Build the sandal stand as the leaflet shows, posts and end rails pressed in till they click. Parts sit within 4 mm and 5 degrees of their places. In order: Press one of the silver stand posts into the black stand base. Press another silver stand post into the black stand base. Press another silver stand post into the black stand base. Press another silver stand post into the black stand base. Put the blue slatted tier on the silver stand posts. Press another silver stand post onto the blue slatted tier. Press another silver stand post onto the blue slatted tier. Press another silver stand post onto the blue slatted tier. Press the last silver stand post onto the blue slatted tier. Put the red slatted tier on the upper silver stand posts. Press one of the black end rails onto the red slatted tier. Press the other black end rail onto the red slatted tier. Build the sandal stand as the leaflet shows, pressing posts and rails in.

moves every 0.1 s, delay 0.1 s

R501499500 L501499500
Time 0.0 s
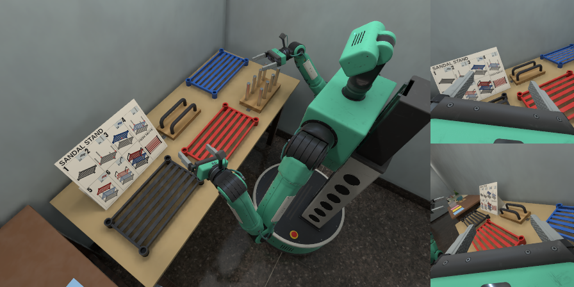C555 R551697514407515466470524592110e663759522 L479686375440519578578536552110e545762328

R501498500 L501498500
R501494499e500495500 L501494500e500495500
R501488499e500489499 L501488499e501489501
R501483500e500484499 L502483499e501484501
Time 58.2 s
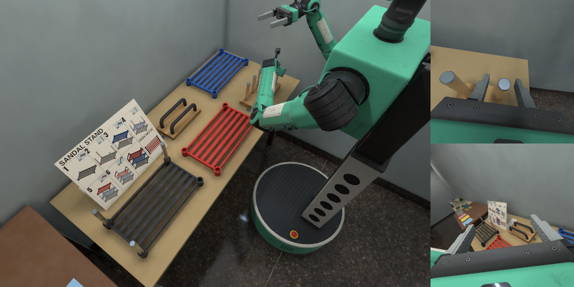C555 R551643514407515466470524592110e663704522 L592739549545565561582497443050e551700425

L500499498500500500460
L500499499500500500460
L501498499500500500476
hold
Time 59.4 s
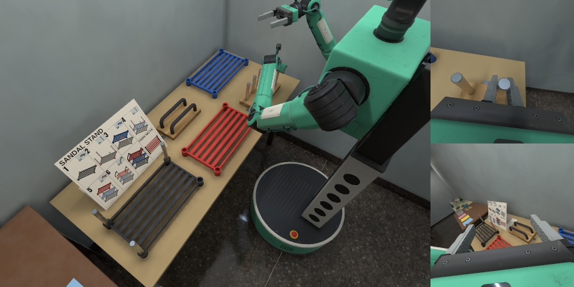C555 R551643514407515466470524592110e663704522 L590730546543565562584497445019e547701422

L472491455501493499500
L472491454500493500500e485515454
L472492454500492500500
L472494454500491499500
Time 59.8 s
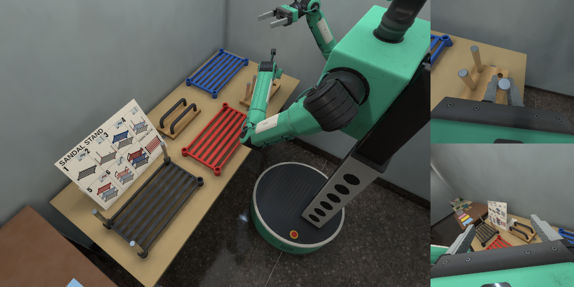C555 R551643514407515466470524592110e663704522 L578725528537565567589497454019e539708403

L470494454500490499500
L470495454500490500500
L470497454500490500500
L470498454500489499500
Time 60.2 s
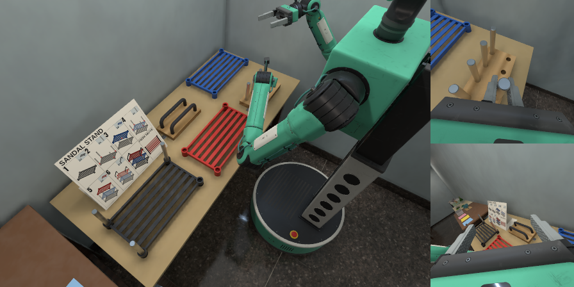C555 R551643514407515466470524592110e663704522 L566723508527565571595497468019e535712382

L470499454500488499500
L470500454500487500500
L470500453500487500500
L470500454500487500500
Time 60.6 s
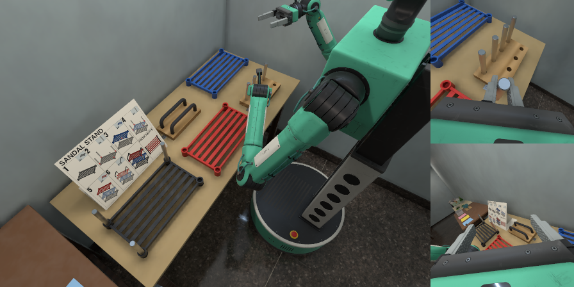C555 R551643514407515466470524592110e663704522 L553722487514565575599496485019e534712359

L469501453500487500500
L469501453500487500500
L470501453500487500500
L470501453500486500500
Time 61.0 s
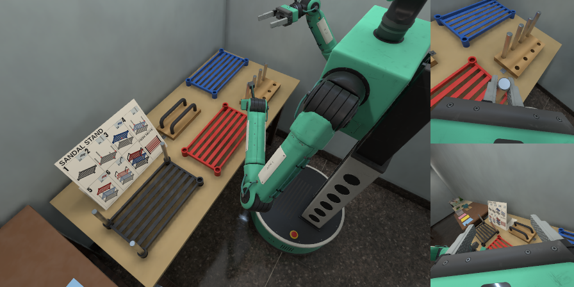C555 R551643514407515466470524592110e663704522 L540722467500565576600496504019e537708336

L470501454500487500500
L470501453500487500500
L469501452500487500500
L470501453500488500500e517475459
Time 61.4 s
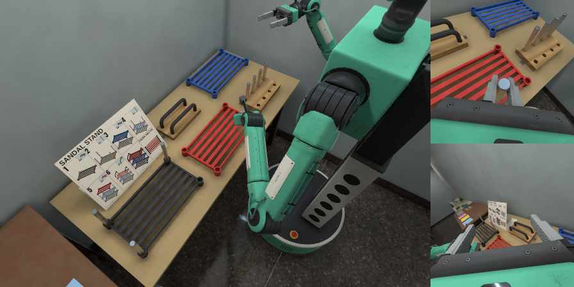C555 R551643514407515466470524592110e663704522 L527722446485565574597496523019e541699315

L471501453500489500500e530482464
L471501452500489500500e542488470
L471501452500489500500e539486473
L471502452500490500500
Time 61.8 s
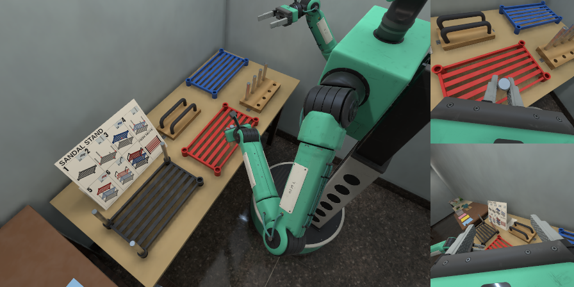C555 R551643514407515466470524592110e663704522 L514722426473565571592496539019e553689298

L471502451500491500500
L471502451499491500500
L471501452499491500500
L473501455500492501500e516479484
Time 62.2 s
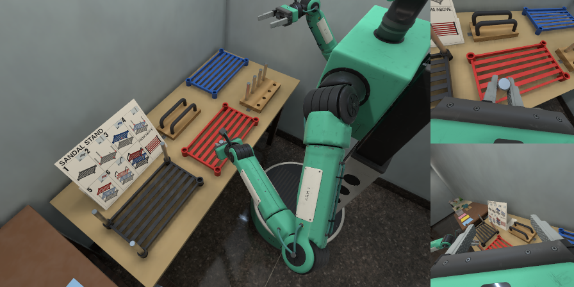C555 R551643514407515466470524592110e663704522 L501723405464565567586496551019e560676286

L479501464500494501500e515486490
L486500474500495500500
L493500487
hold
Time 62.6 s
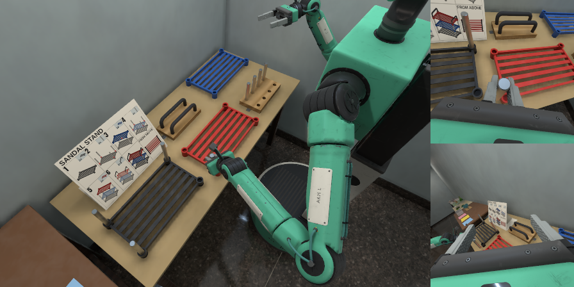C555 R551642514407515466470524592110e663704522 L491723390458565563581496558019e565667280

hold
hold
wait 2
L502499500
L502499501
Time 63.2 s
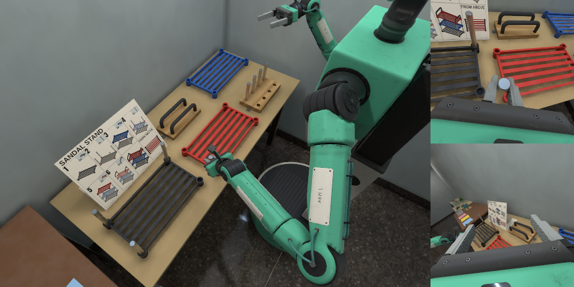C555 R551643514407515466470524592110e663704522 L491723389457565563581496559019e566667280

hold
L502499500
hold
hold
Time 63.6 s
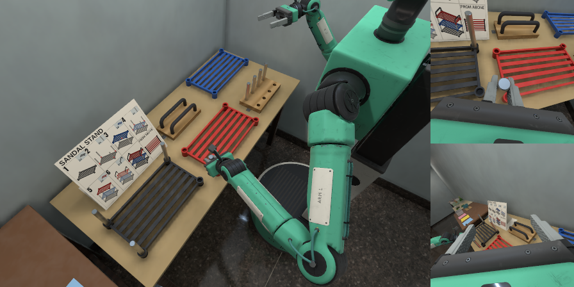C555 R551643514407515466470524592110e663704522 L491723389457565563581496559019e566668280

L489500496499500500500
L477502492499501500500
L470505489499501500500
L469508488498501501500e467481499
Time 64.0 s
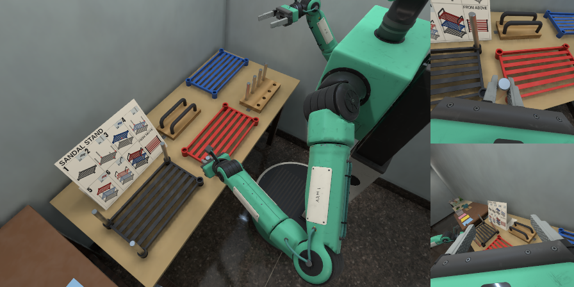C555 R551642514407515466470524592110e663704522 L486724387458565563581496559019e561665279

L480510493
L493513497
L501514500500500500500
L502515500
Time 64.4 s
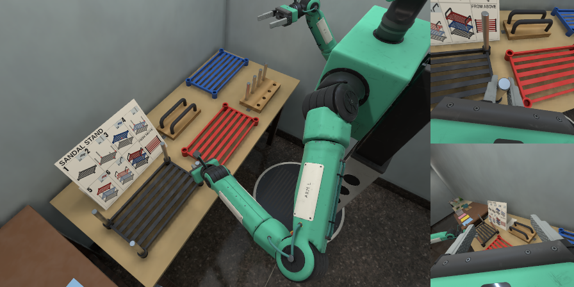C555 R551643514407515466470524592110e663704522 L477729384458566562582498558019e552661280

L501516500
L501514501
L502512499
L502511498
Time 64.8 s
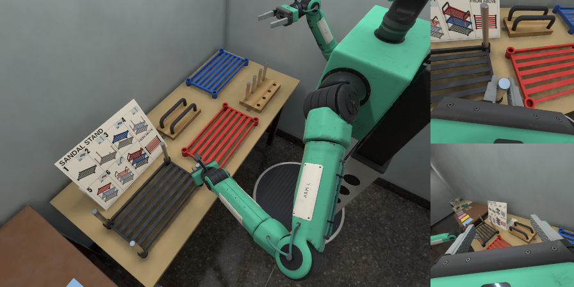C555 R552642514407515466470524592110e663704522 L477733385458566562582498558019e551664281

L501506499
L501501499
L501497499
L501493499
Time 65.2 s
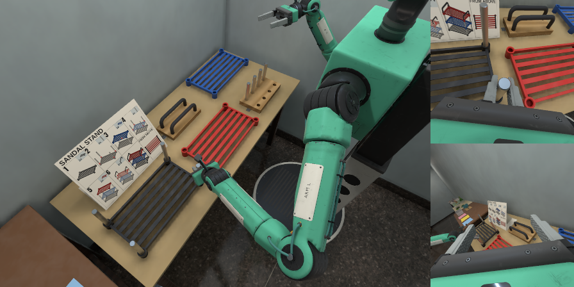C555 R551643514407515466470524592110e663704522 L477733385457565562582498558019e552664281

L501493499
hold
L501497500
hold
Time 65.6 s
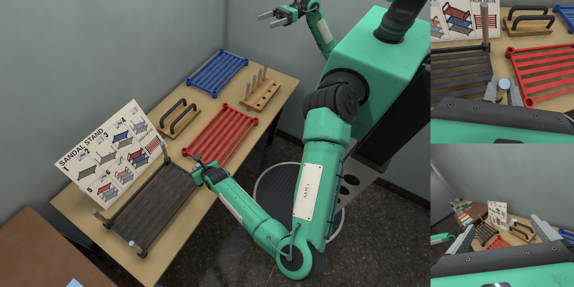C555 R551643514407515466470524592110e663704522 L477732384458566562582498558019e552663280

hold
L502501500
L502503500500500500531
hold
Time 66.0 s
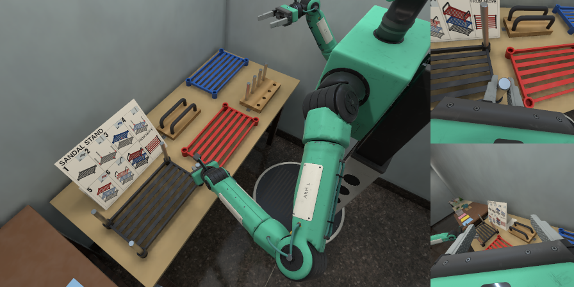C555 R551642514407515466470524592110e663704522 L477732384458566562582498558019e552663281

hold
hold
L501499499
L504495495e500492496
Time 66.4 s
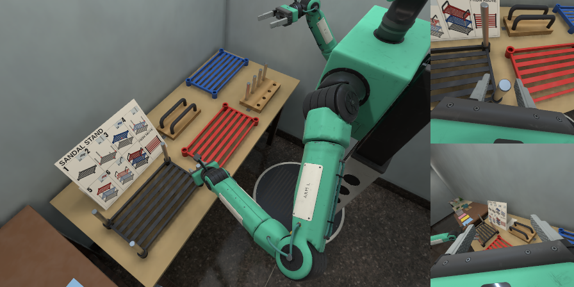C555 R551643514407515466470524592110e663704522 L477733384458566562582497558050e552663281

L507491491e503486493
L509487488
L509485487e513486491
L509487488e516492493
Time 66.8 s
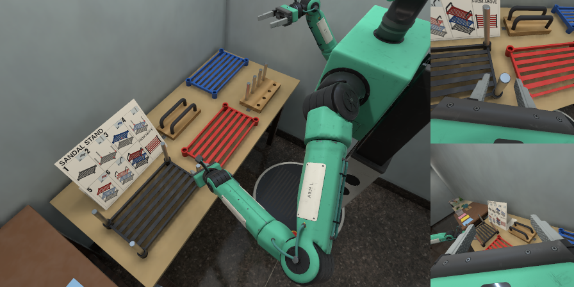C555 R551642514407515466470524592110e663704522 L480729380458566562582497558050e553658278

L507490491
L504494496
hold
hold
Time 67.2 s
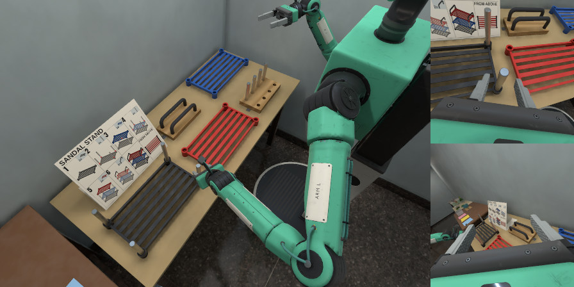C555 R551643514407515466470524592110e663704522 L482725378459566562582497558050e558654276

hold
L501499499 B500500499
B502503493
B504507482
B507512469
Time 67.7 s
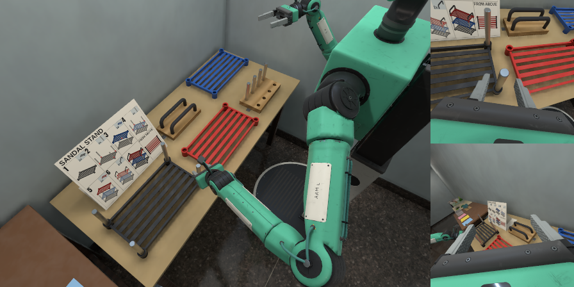C555 R552642514407515467471524593110e663704521 L482725378459566563582497557050e557654276

B510516456
B513520445
B516523437
B517525432
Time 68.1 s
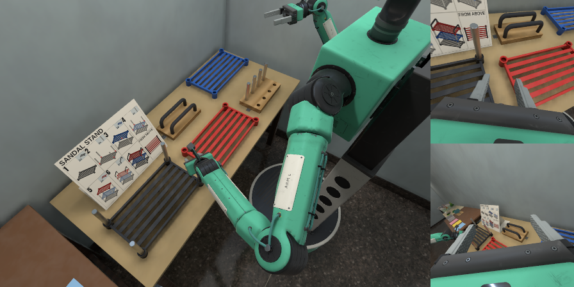C555 R559642521403515479483524596110e670704514 L472725395467566567589497546050e533654284

L501499500 B518526427
B518526426
L502498500500500501500 B518526426
B517524431
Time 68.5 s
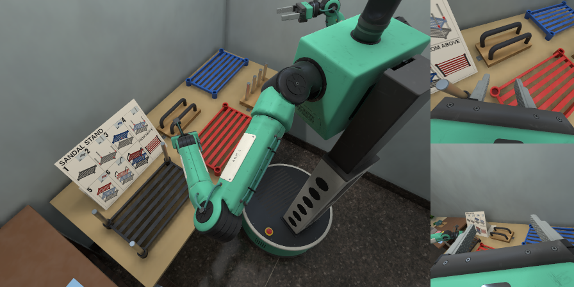C555 R572642531401515500504524597110e679704500 L460725427483566573597497526050e496654305

B516523436
B513520444
B510516455
B508512467
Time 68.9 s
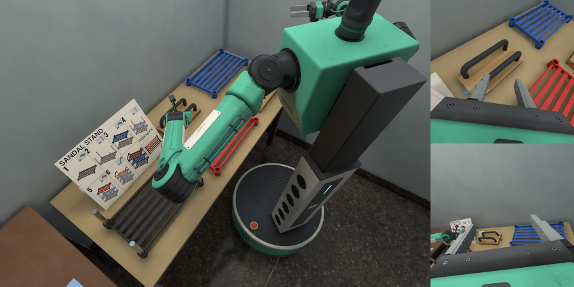C555 R586643538403515520523524594110e685704486 L456726457497566575600498506050e468655330

B505508480
B502503492
hold
hold
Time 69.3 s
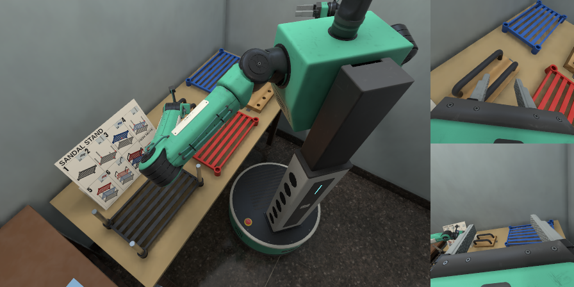C555 R591643539405515526529524592110e687704480 L456726468502566575600498500050e459655340

hold
hold
hold
hold
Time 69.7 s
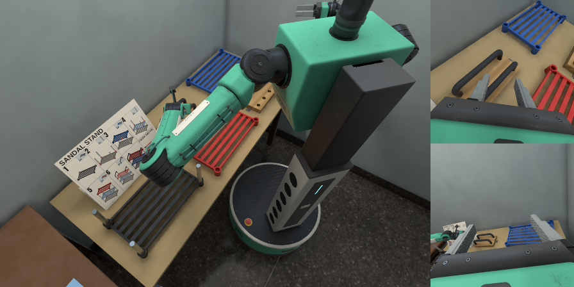C555 R591643539405515526529524593110e687704481 L456725468502566575600498500050e459655340

hold
L505500510500501500540
L510502522500502500500
L516504535500504500500
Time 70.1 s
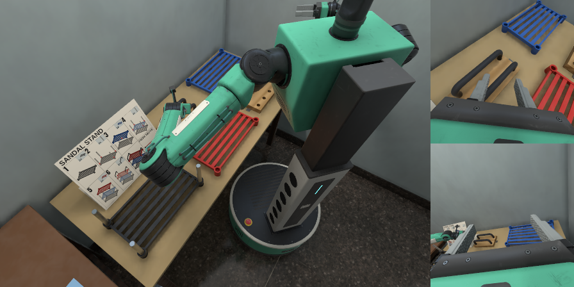C555 R591642539405515526529524593110e687704481 L456726469502566575600498499051e459656341

L520506543500505500500e487528537
L522505548501506500500
L522505547501506500500
L522505547500507500500
